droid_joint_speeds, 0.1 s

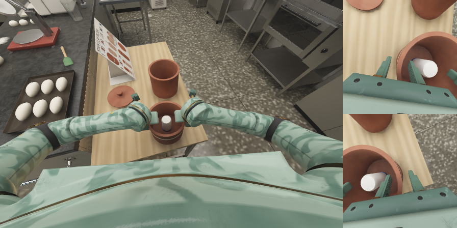R joints 39 29 -71 127 67 -127 120, 352 -88 155, 39 2 -92, 4 -100 0, 46. L joints 46 30 -79 127 70 -125 129, 348 89 155, 39 0 -92, 2 -100 1, 46. Torso joints 432. Base. Camera 103 -4 651, 48 -3 -88, -7 -100 0

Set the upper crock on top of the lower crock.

[-0.01, 0.01, 0.00, -0.08, -0.08, 0.13, -0.11, 0.58, -0.02, 0.01, 0.00, -0.03, -0.06, 0.07, -0.06, 0.58, 0.000, 0.000, 0.000, 0.00]
